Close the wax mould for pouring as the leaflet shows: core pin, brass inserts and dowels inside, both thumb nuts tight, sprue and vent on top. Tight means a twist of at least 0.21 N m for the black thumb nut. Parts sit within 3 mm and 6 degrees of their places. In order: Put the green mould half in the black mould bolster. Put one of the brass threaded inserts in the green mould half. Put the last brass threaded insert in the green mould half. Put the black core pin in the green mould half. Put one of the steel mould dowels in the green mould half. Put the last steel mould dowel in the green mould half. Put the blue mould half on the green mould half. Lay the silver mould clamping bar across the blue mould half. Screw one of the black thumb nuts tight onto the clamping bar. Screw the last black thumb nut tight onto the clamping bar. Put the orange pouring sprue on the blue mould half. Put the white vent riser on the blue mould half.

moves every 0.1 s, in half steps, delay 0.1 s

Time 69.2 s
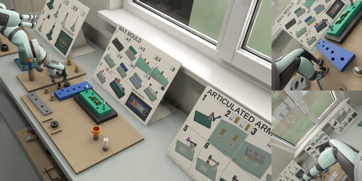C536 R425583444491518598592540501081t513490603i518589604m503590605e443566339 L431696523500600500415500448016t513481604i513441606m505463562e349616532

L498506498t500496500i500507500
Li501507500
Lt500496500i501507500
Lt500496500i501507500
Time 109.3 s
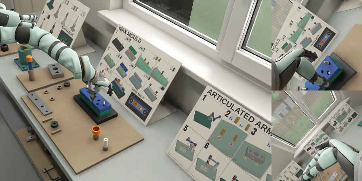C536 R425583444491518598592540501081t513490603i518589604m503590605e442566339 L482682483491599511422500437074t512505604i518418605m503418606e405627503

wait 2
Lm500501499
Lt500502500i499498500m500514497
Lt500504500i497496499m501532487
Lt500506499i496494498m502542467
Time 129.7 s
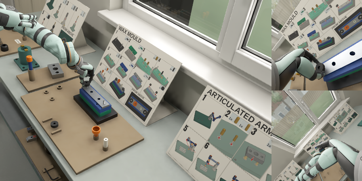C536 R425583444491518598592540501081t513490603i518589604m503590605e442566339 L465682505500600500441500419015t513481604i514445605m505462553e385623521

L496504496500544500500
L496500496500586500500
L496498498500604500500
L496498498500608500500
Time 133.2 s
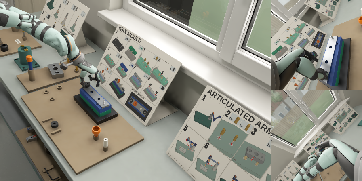C536 R425583444491518598592540501081t513490603i518589604m503590605e442566339 L468683504500600500400500492029t520489605i513432606m505463562e377619525

L519498535502484500500
L532498522502484500500t492496500
L534498502500484500500t494492500
L529496482500484500500t498490500
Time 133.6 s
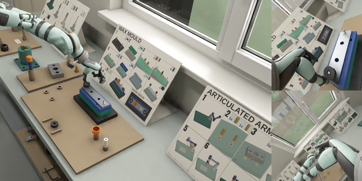C536 R425583445491518598592540501081t513490603i518589604m503590605e443566339 L473684511500600500402500478037t508497604i513432606m505463562e381621524

L516494467502484498500t502491500
L501494462502482498500t506493500
L480496467500482500500t509498501
L466498475500484500500t509504501
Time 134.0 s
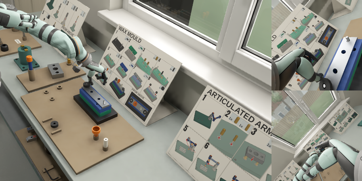C536 R425583444491518598592540501081t513490603i518589604m503590605e442566339 L475683505500600500406500466020t509480603i513432606m505463562e384621522

L458500495500484500500t506509501
L459500517500482500500t502511501
L470500532500482500500t498511501
L485500541500484500500t495509500
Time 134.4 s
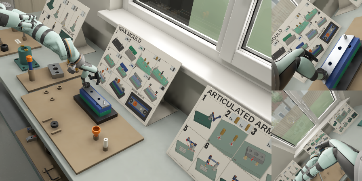C536 R425583444491518598592540501081t513490603i518589604m503590605e442566339 L468683506500600500410500456028t520488604i513432606m505463562e381620524

L505498540500484500500t493504500
L522498532502484500500t492498500
L531496514502484500500t494494500
L534496494500484500500t498491500
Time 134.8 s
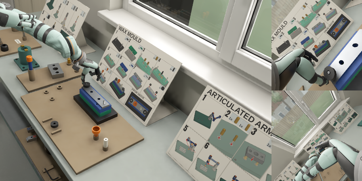C536 R425583445491518598592540501081t513490603i518589604m503590605e443566339 L470684513500600500416500445039t510499604i513432606m505463562e380621524

L526496478500484500500t503490500e538502479
L513496465502484498500t508492501
L495496460502482498500t511496501
L477496464500482500500t511503502
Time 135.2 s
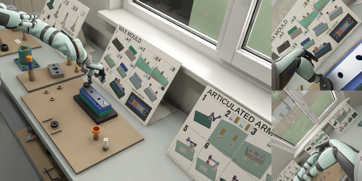C536 R425583445491518598592540501081t513490603i518589604m503590605e442566339 L474683509500600500424500434020t509480603i513432606m505463562e388621520

L461498479500482500500t508508502
L454500499500484500500t503511501
L461500519500484500500t499511501
L471498536500484500500t495510500
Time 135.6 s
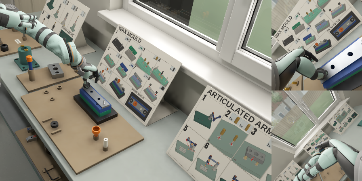C536 R425583444491518598592540501081t513490603i518589604m503590605e442566339 L468683507500600500432500427027t522487605i513432606m505463562e386621521

L489500541500484502500t494505500
L507500539500484502500t493498500
L524498526502484500500t493492500
L533498510502482498500t497488500
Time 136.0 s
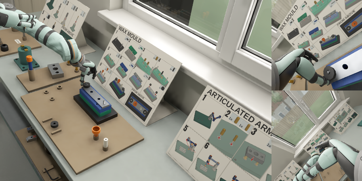C536 R424583444491518598592540501081t513490603i518589604m503590605e443566339 L467684515500600500443500418040t509500604i513432606m505463562e385621521

L533496490500482498500t502487500
L526496472500484500500t507490500
L509496461500482500500t511495501
L487496459502482498500t510502501
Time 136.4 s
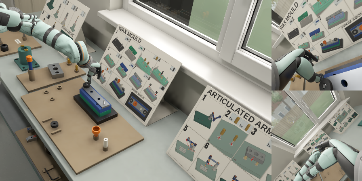C536 R425583445491518598592540501081t513490603i518589604m503590605e443566339 L472684513500600500452499412023t508483603i513432606m505463562e391622518

L470496468502484498500t507507502
L457498483500484500500t502510502
L463498487500488502500t498511501
L475498482t494509500
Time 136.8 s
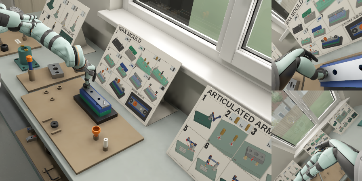C536 R425583444491518598592540501081t513490603i518589604m503590605e442566339 L466684507500600500464500407028t520488605i513432606m505463562e391621517

L489498485t493505500
L497498492t496500500
L500498494500500500500t497498500
hold
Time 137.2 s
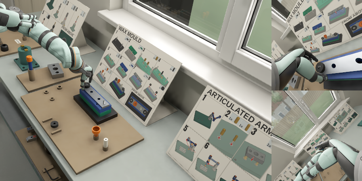C536 R425583444491518598592540501081t513490603i518589604m503590605e442566339 L465684505500600500464500407032t513492605i513432606m505463562e392621517

L498496498
hold
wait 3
L501498510
L502498522e498496502
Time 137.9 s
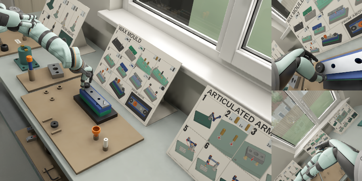C536 R425583444491518598592540501081t513490603i518589604m503590605e442566339 L465684505500600500464500407030t513491605i513432606m505463562e391621517

L490498527
L480496531
L489496537t500496500
L507496539t500494500
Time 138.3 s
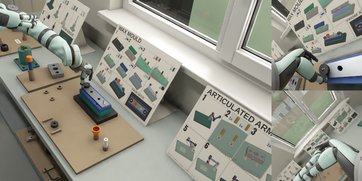C536 R425583444491518598592540501081t513490603i518589604m503590605e442566339 L463684511500600500464500407034t513495605i513432606m505463562e389620519

L526498526t501493500
L537498509t503492500
L537496487
L528494468t506498500
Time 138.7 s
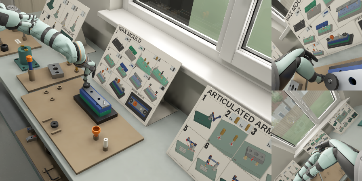C536 R425583445491518598592540501081t513490603i518589604m503590605e443566339 L467684517500600500464500407028t509488604i513432606m505463562e390621518

L509494459t504502500
L489496457t503504500
L470498468t500507501
L457498481t497509501
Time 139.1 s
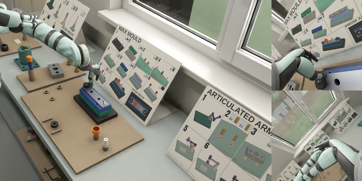C536 R425583444491518598592540501081t513490603i518589604m503590605e442566339 L471684510500600500464500407022t517482604i513432606m505463562e394622515

L465498483t494508501
L479498482500498498500t492507500
L489498487499492488500t495502500
L494498494498486478500t498499500
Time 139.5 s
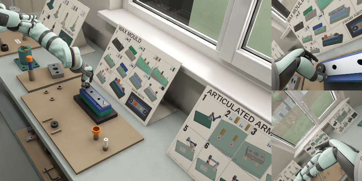C536 R425583444491518598592540501081t513490603i518589604m503590605e442566339 L464684506503600500465501406032t514492605i513432606m505463562e390621518

L496498498498484474500
L494498498500484472500
L492498497500482472500
L494498498498482472500
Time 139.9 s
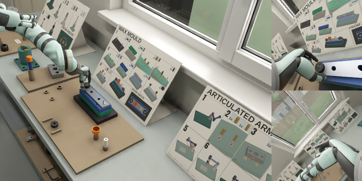C536 R425583444491518598592540501081t513490603i518589604m503590605e442566339 L464684505520598501476505403031t512491605i513432606m505463562e388623520

L496498496498484472500e488526503
L497498492498484472500e470592496
L496498494500484472500e455638483
L494500502500482472500e454634469
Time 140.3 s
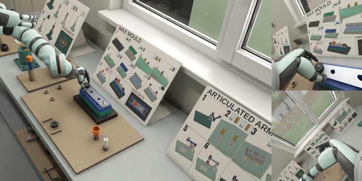C536 R425583444491518598592540501081t513490603i518589604m503590605e443566339 L464684504542591503492507401030t512490605i513432606m505463562e381640519

L492500501500480470500e461612459
L492502499500480470500e467596454
L494502498500482470500e474584450
L496502496500482470500e476574448
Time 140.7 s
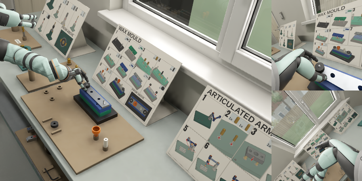C536 R425583444491518598592540501081t513490603i518589604m503590605e442566339 L464684505558581509506506400030t512490605i513432606m505463562e374657513

L496502496500482472500e480566444
L496500496502482472500e482560443
L496500496502482470500e484554441
L496500496500482472500e486548441
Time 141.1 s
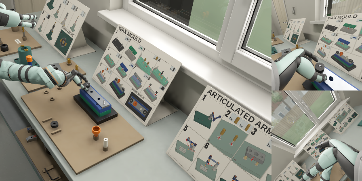C536 R425583444491518598592540501081t513490603i518589604m503590605e443566339 L463685505574565518522503402030t512490605i513432606m505463562e368675498

L496500496501490482500e491530457
hold
hold
L500498498500500500500
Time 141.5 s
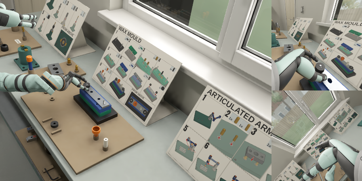C536 R425583444491518598592540501081t513490603i518589604m503590605e443566339 L463685505579557523528500404030t512490605i513432606m505463562e367679493

hold
hold
hold
L498494498t500496500i499505500e501506488
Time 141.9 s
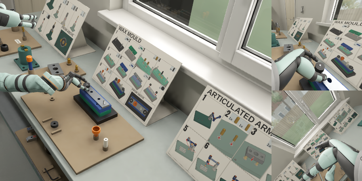C536 R425583444491518598592540501081t513490603i518589604m503590605e443566339 L463685505579557523528500404030t512490605i513432606m505463562e367679492

Le501510482
Li500505500
L500498498t500495500i500506500e503506488
Li500506500
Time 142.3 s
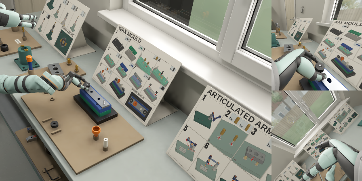C536 R425583444491518598592540501081t513490603i518589604m503590605e443566339 L463685505579557523528500404024t512486605i513437606m505463562e367681489

Lt500495500i500506500
Lt500495500i500507500
Lt500494500i500504500
Lt500494499i500501499
